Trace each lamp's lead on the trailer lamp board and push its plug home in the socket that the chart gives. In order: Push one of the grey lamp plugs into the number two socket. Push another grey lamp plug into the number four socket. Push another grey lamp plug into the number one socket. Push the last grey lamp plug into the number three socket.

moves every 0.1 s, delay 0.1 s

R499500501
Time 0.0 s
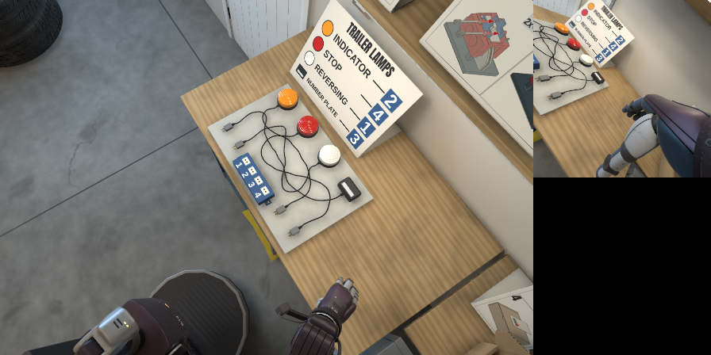C571 R528705248500600500569500572080t513490603i518589604m503590605r489590602l476588586e486694178

hold
R499499500i501500500r500491501l500498501
Rm501500500r500464495l502480506
Ri502500500m502500500r502447472l505455497
Rr502458456l506449473
Rr502482464l503470461
Rl501491470
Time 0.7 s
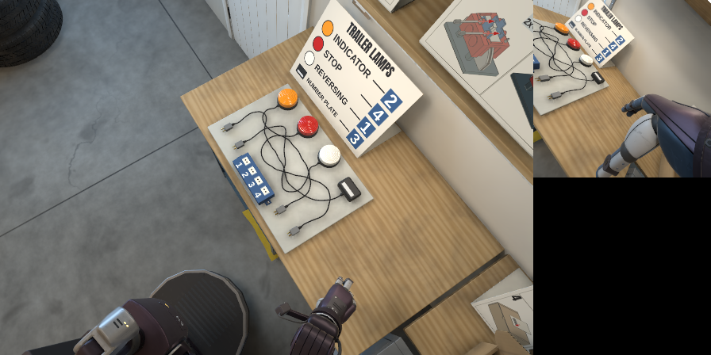C571 R528705247500600500569500572080t513490603i520589604m505590605r491534567l482534572e486694178

Rl500500489
Rt500501500i500499500m500499500r500501496l501500496
R499500501500498500500t500512501i500485501m500488500
R499500501500494501500t500512501
R499500501500494501500t500514501i500488500m500488500
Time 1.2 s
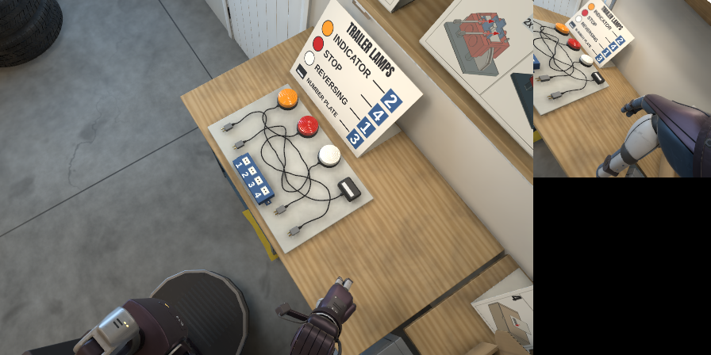C571 R528705248500600500567500574072t513497604i520579606m505582605r491534556l482532551e486694178

Rt500513500i500489500m500488500
Rt500512500i500488500m500488500
Rt500511500i500495500m500488500
R499499500t500504500i500495500m500495500
Rt500503500m500496500
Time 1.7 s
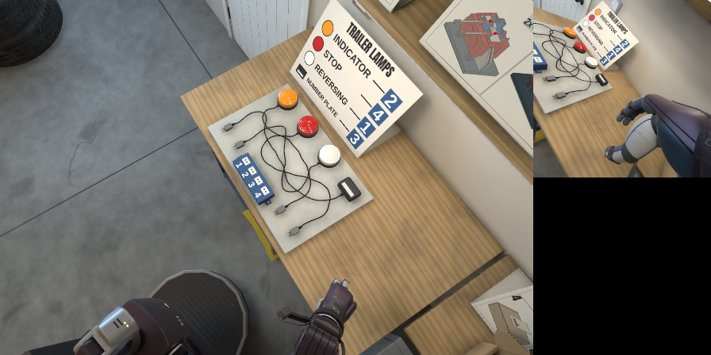C571 R528705248499600500564500577037t513515605i520564605m505564605r492534556l482532551e487695178

R499498500l500500499e498497499
R499495501t501512498i499494499m500493498r500500498l500500498e498494499
R499492501t500501500i500499500m500499500r500499500l500501500e499492500
R499489501i500501500e501489499
R499485500r500500501l500500501e501486499
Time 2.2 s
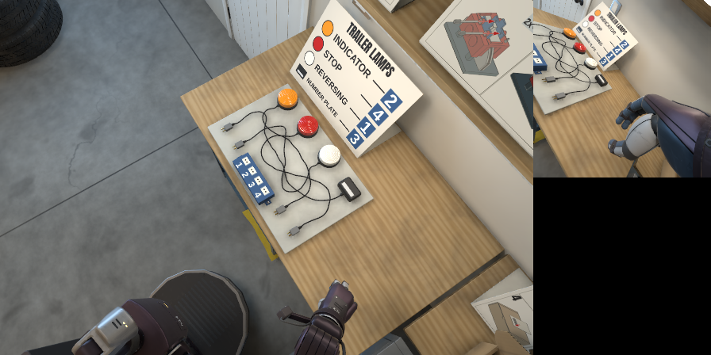C571 R528703248499600500564500577026t513520604i519559605m505560605r492533555l482533550e486691178

R499481500e501482499
R499479500e500480499
R499476501e500478501
R499473501e499477502
R498473501e499477502
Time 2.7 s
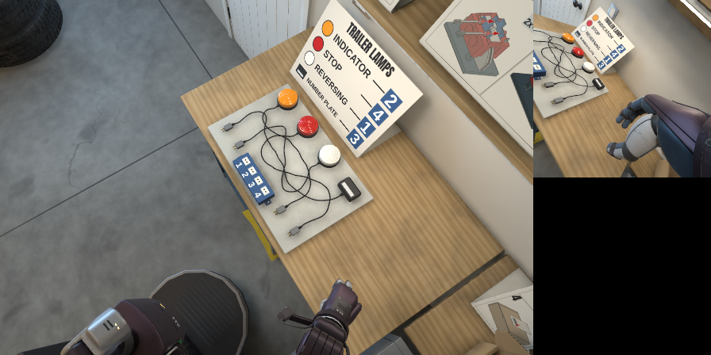C571 R528692247499600500564500576031t513517605i520561605m505561605r492534556l482533550e486680179

R498477500e500479500
R499479500e501480499
R499478500e500479500
R499479501e500479500
R499478501e500480500
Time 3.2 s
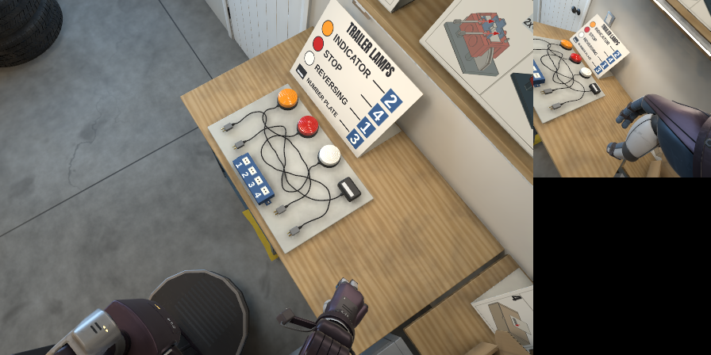C571 R528680247499600500564500576031t513517605i520561605m505561605r492534556l482533550e486669179

R499480501e501480499
R499479500e501479499
R499477500e500479500
R498477501e500479500
R498479501e501480499
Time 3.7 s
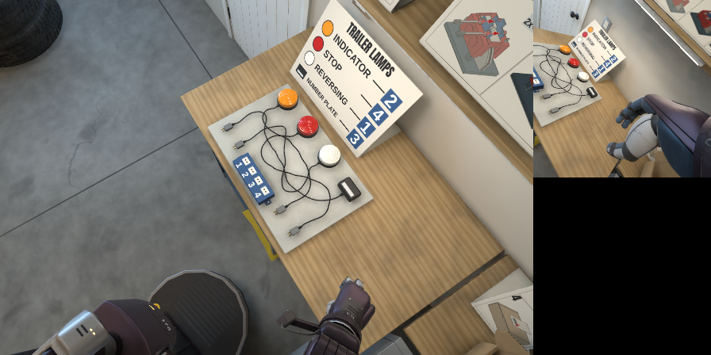C571 R528668247499600500564500576031t513517605i520561605m505561605r492534556l482533550e486658179

R499480501e501480498
R499478500e501479499
R499478500e500478499
R499476501e500478500
R498477501e500478500
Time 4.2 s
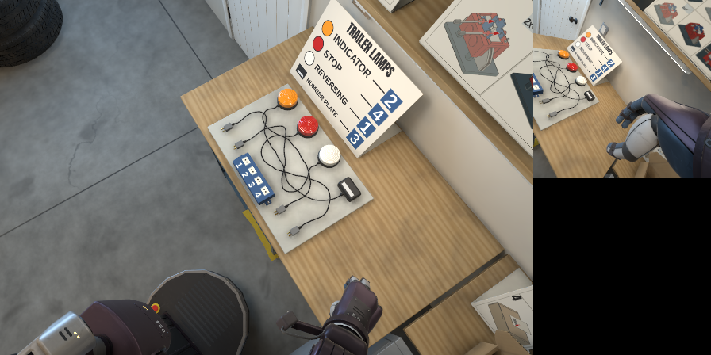C571 R528657247499600500564501576031t513517605i520561605m505561605r492534556l482533550e486646179

R498478501e501479499
R499478500e501479499
R499478500e501479499
R499477501e500478500
R499477501e500478499
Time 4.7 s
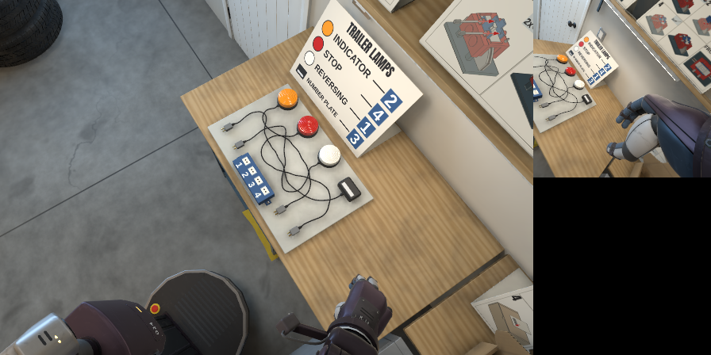C571 R528646247499600500564500577031t513517605i520561605m505561605r492534556l482533550e486635179

R499478501e500478499
R498477500e500478499
R498477500e500479500
R498478501e501480500
R499479501e501480499
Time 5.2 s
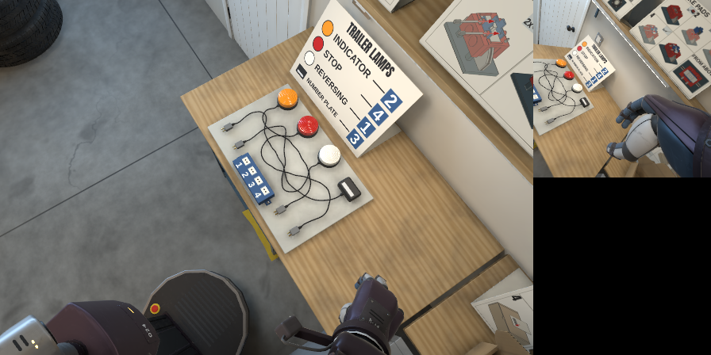C571 R528634247499600500564500576031t513517605i520561605m505561605r492534556l482533550e486623179

R499478501e500479500
R499478500e500479500
R498479500e500480499
R498479501e501480499
R499478501e501479500
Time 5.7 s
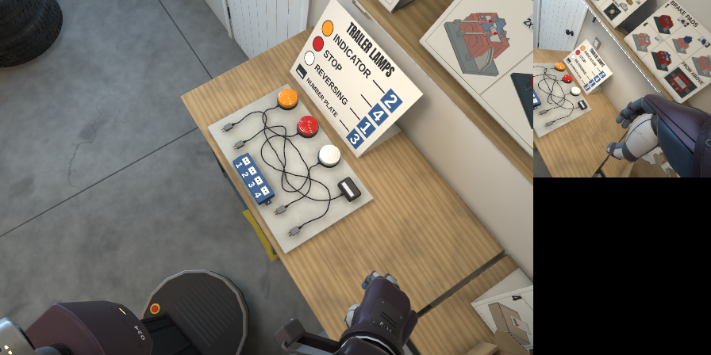C571 R528623247499600500564500576031t513517605i520561605m505561605r492534556l482533550e486612179

R499478501e501479499
R499477501e500478499
R498477500e500478499
R498480500e501479498
R498483501e502481496
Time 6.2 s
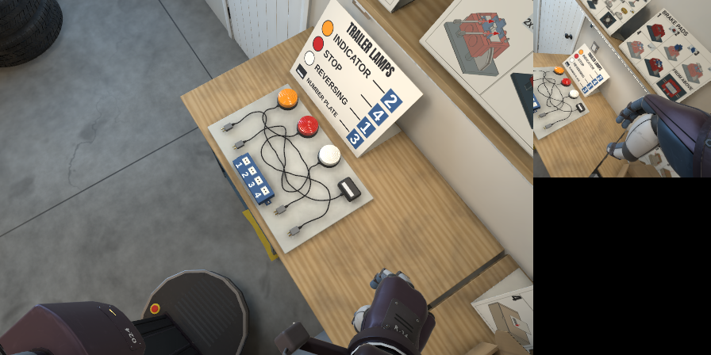C571 R528612247499600500564500577031t513517605i520561605m505561605r492534556l482533550e486601179

R499486501e501484497
R499490501e501489498
R499494500e500494499
hold
R498498501
